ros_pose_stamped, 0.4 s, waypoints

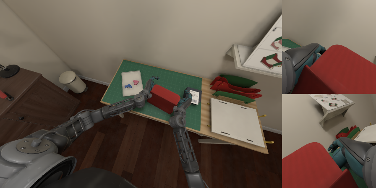R 621 -89 156, 77 52 -37, 62 -76 19, 73, tips 16 3 124, 23 90 126, 6 90 125, -10 40 66. L 629 84 157, 68 -63 -37, -72 -66 -20, 73, tips 16 -2 124, 23 -90 126, 7 -90 125, -10 -40 66. Base. Camera 215 28 771, 39 20 -90, 46 -89 0
right_pose: {position: {x: 0.6207, y: -0.0890, z: 0.1556}, orientation: {x: -0.762, y: -0.325, z: -0.550, w: 0.110}}
right_gripper: {position: 0.0727}
right_thumb: {thumb_x: 0.0157, thumb_y: 0.0026, thumb_z: 0.1239}
right_index: {index_x: 0.0234, index_y: 0.0905, index_z: 0.1257}
right_middle: {middle_x: 0.0063, middle_y: 0.0902, middle_z: 0.1253}
right_ring: {ring_x: -0.0102, ring_y: 0.0399, ring_z: 0.0659}
left_pose: {position: {x: 0.6295, y: 0.0839, z: 0.1567}, orientation: {x: 0.733, y: -0.384, z: 0.541, w: 0.149}}
left_gripper: {position: 0.0729}
left_thumb: {thumb_x: 0.0158, thumb_y: -0.0020, thumb_z: 0.1241}
left_index: {index_x: 0.0232, index_y: -0.0898, index_z: 0.1256}
left_middle: {middle_x: 0.0066, middle_y: -0.0900, middle_z: 0.1251}
left_ring: {ring_x: -0.0103, ring_y: -0.0403, ring_z: 0.0664}
base: {forward: 0.0000, left: 0.0000, turn_left: 0.000}

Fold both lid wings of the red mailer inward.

right_pose: {position: {x: 0.6161, y: -0.0834, z: 0.1557}, orientation: {x: -0.757, y: -0.335, z: -0.548, w: 0.117}}
right_gripper: {position: 0.0719}
right_thumb: {thumb_x: 0.0160, thumb_y: 0.0031, thumb_z: 0.1244}
right_index: {index_x: 0.0233, index_y: 0.0901, index_z: 0.1257}
right_middle: {middle_x: 0.0063, middle_y: 0.0903, middle_z: 0.1253}
right_ring: {ring_x: -0.0103, ring_y: 0.0407, ring_z: 0.0662}
left_pose: {position: {x: 0.6262, y: 0.0815, z: 0.1563}, orientation: {x: 0.728, y: -0.393, z: 0.539, w: 0.156}}
left_gripper: {position: 0.0732}
left_thumb: {thumb_x: 0.0149, thumb_y: -0.0023, thumb_z: 0.1241}
left_index: {index_x: 0.0233, index_y: -0.0891, index_z: 0.1255}
left_middle: {middle_x: 0.0066, middle_y: -0.0897, middle_z: 0.1251}
left_ring: {ring_x: -0.0099, ring_y: -0.0403, ring_z: 0.0662}
